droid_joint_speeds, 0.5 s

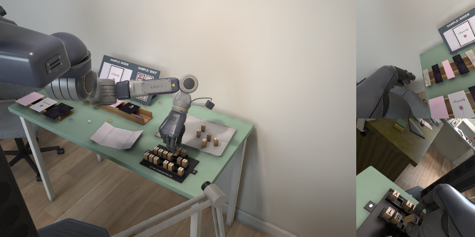R joints -10 55 80 81 -85 -113 119, 308 -419 75, 0 0 -100, -98 22 0, 4, tips 16 33 124, 16 59 125, 7 45 63, -11 43 56, -22 42 51. L joints 70 72 -52 111 66 -98 24, 455 330 321, 0 0 -100, -100 0 0, 96, tips 15 12 123, 21 -106 124, 4 -106 125, -13 -107 122, -28 -104 102. Torso joints 499. Base. Camera -504 -684 801, 78 25 -57, 30 -95 0

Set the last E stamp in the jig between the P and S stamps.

[-0.02, 0.05, 0.17, -0.03, -0.05, 0.14, 0.06, 1.00, 0.000, 0.000, 0.000, 0.000, 0.000, 0.000, 0.000, 0.000, 0.000, 0.000, 0.000, 0.000, 0.000, 0.000, 0.000, 0.00, 0.00, 0.00, 0.00, 0.00, 0.00, 0.00, 0.00, 0.000, 0.000, 0.000, 0.000, 0.000, 0.000, 0.000, 0.000, 0.000, 0.000, 0.000, 0.000, 0.000, 0.000, 0.000, 0.001, 0.000, 0.000, 0.000]
